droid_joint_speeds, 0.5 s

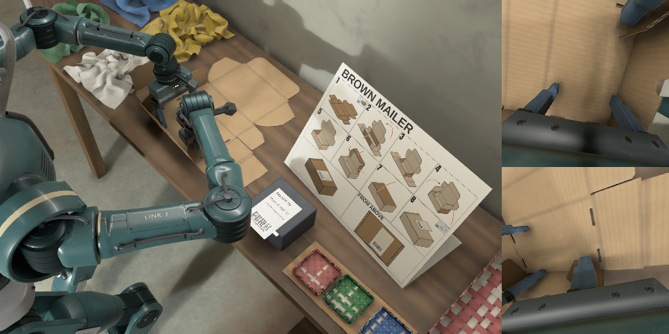R joints 85 35 -93 100 -95 69 -111, 480 -77 33, 11 24 -96, -5 -97 -25, 0. L joints 82 22 -89 79 89 -78 -37, 517 49 16, -1 -17 -98, -100 6 0, 94. Torso joints 310. Base. Camera 8 -779 1094, 40 43 -81, 73 -68 0

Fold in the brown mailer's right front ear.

[0.07, -0.13, 0.04, -0.09, 0.17, 0.19, 0.01, 1.00, 0.00, 0.00, 0.00, 0.00, 0.00, 0.00, 0.00, 0.14, 0.000, 0.000, 0.000, 0.000]
